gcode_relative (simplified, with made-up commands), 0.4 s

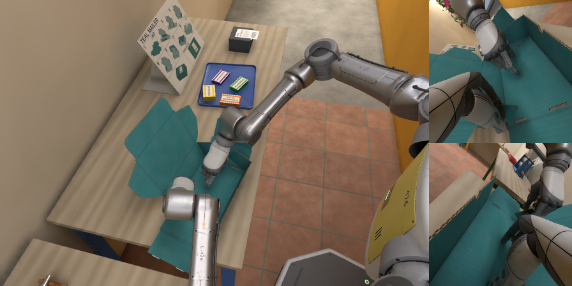R 609 -45 18, 12 1 -99, 4 100 1, 50, tips 11 4 134, 15 93 135, 7 47 78, -11 44 70. L 642 111 58, 26 10 -96, -36 93 0, 0, tips 19 -45 121, 20 -58 122, 7 -49 68, -11 -46 61. Base. Camera 283 445 957, 34 -52 -78, -86 -52 -3

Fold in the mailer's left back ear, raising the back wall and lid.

T1 G91 G1 X0.0 Y0.0 Z0.0 A0.0 B0.0 C0.0 S47.4
T2 G91 G1 X-14.7 Y-8.2 Z-21.0 A1.4 B-3.3 C7.5 S0.0
